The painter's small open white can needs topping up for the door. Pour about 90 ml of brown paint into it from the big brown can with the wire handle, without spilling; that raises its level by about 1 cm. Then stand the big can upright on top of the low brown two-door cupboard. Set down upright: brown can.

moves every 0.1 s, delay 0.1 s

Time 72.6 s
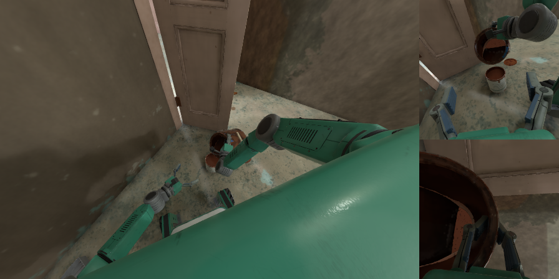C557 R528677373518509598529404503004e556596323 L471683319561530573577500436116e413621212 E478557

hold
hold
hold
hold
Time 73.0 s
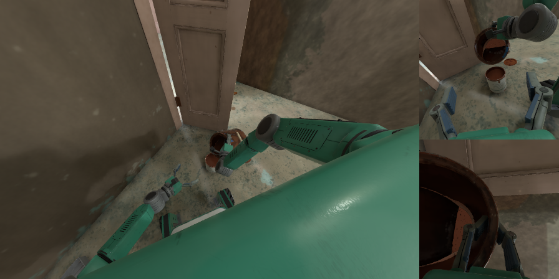C557 R528677373518509598529404503004e556596323 L471683319561530573577500436116e413621212 E478557

hold
hold
hold
hold
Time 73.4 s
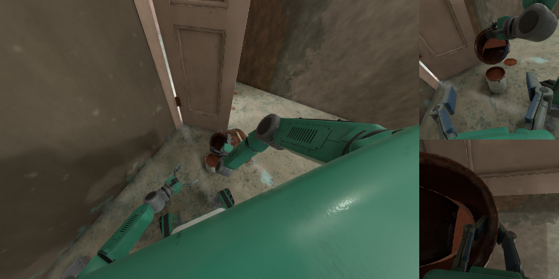C557 R528677373518509598529404503004e556596323 L471683319561530573577500436116e413621212 E478557

hold
hold
hold
hold
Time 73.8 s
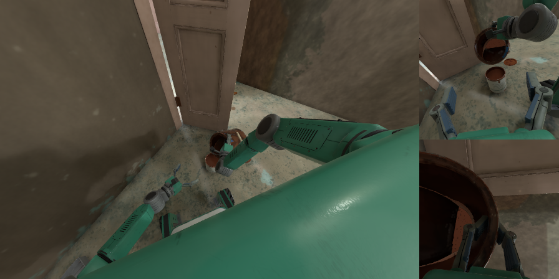C557 R528677373518509598529404503004e556596323 L471683319561530573577500436116e413621212 E478557

hold
hold
hold
hold
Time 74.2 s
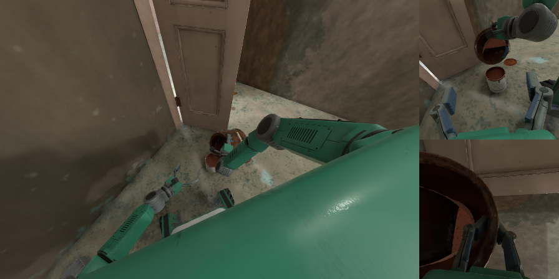C557 R528677373518509598529404503004e556596323 L471683319561530573577500436116e413621212 E478557

hold
hold
hold
hold
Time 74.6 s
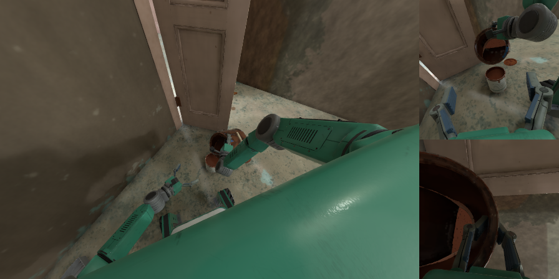C557 R528677373518509598529404503004e556596323 L471683319561530573577500436116e413621212 E478557

hold
hold
hold
hold
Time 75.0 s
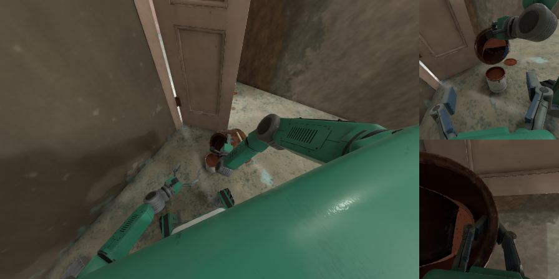C557 R528677373518509598529404503004e556596323 L471683319561530573577500436116e413621212 E478557

hold
hold
hold
hold
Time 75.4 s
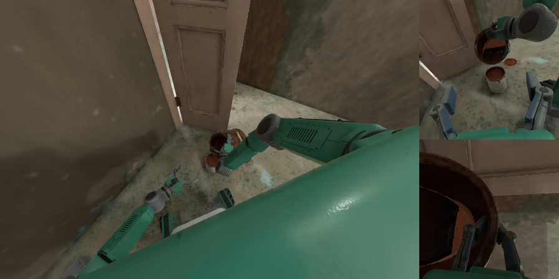C557 R528677373518509598529404503004e556596323 L471683319561530573577500436116e413621212 E478557

hold
hold
hold
hold
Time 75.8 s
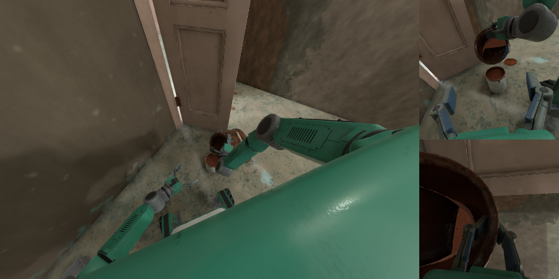C557 R528677373518509598529404503004e556596323 L471683319561530573577500436116e413621212 E478557

hold
hold
hold
hold
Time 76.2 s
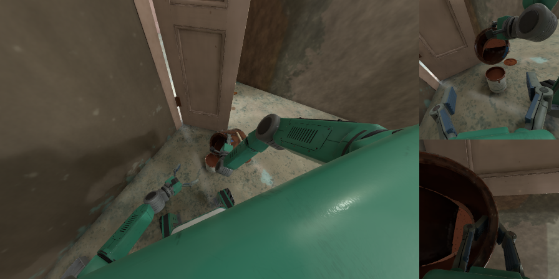C557 R528677373518509598529404503004e556596323 L471683319561530573577500436116e413621212 E478557

hold
R499494499503500497500
R498494498
R497494496503499496500
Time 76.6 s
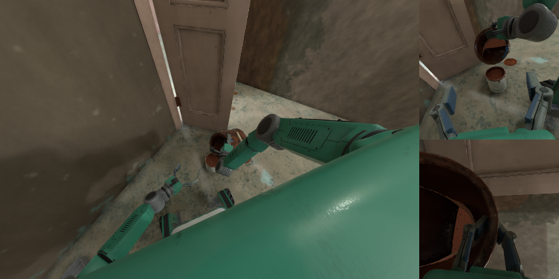C557 R527677373518508598528404503004e555596323 L471683319561530573577500436116e413621212 E478557

R495494494504498494500
R494493494505498493500
R494493494505498493500
R495493494504498493500
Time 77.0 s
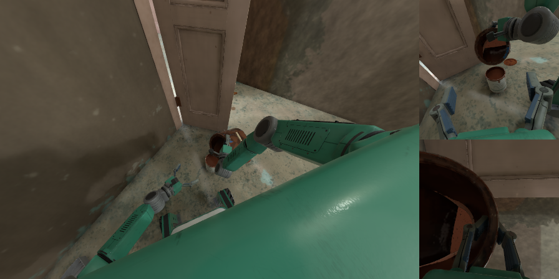C557 R525676371516505599523403501004e553597321 L471683319561530573577500436116e413621212 E478557

R496493494504498493500
R496493495504498495500
R497494497504499496500
hold
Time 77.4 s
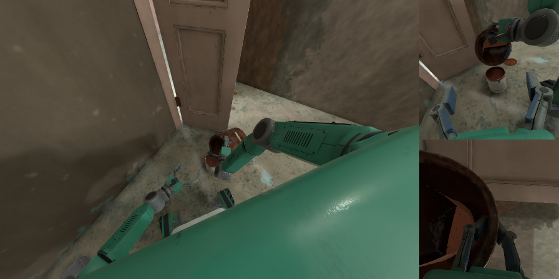C557 R524675369513501599517401499004e552598320 L471683319561530573577500436116e413621212 E478557

hold
hold
R500495500503500497500
R500495499
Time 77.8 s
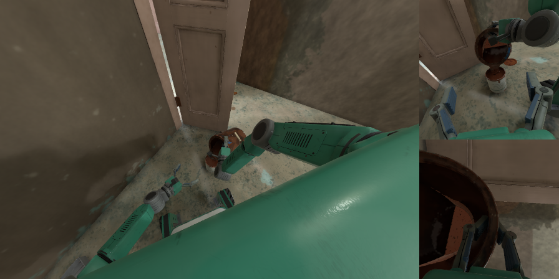C557 R523675369513501599516401499004e552598320 L471683319561530573577500436116e413621212 E478557

hold
R499494499502500497500
R498493499
R499494498
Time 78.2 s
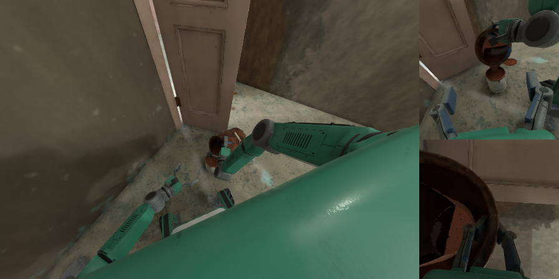C557 R523675369513501599515401499004e551598320 L471683319561530573577500436116e413621212 E478557

hold
hold
hold
hold
